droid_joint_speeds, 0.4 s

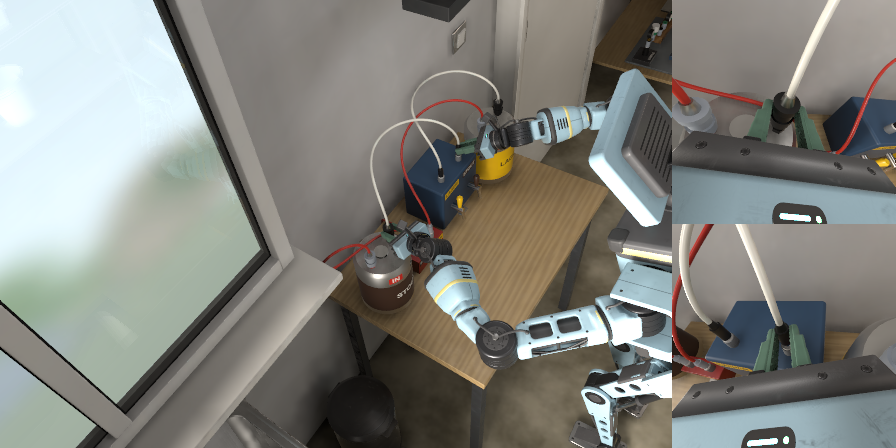R joints 99 33 -84 80 36 -38 52, 745 -150 1024, 85 26 -46, 30 -95 1, 16. L joints 96 47 -76 85 42 -34 44, 739 276 1062, 89 -22 -41, -22 -97 3, 31. Torso joints 454. Base. Camera 13 1133 2525, 47 -42 -78, -79 -59 -16

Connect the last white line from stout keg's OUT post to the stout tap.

[0.00, 0.01, 0.00, 0.01, -0.01, 0.00, 0.00, 1.00, 0.04, 0.00, 0.01, 0.01, 0.04, -0.04, -0.02, 1.00, -0.001, 0.000, 0.000, 0.000]
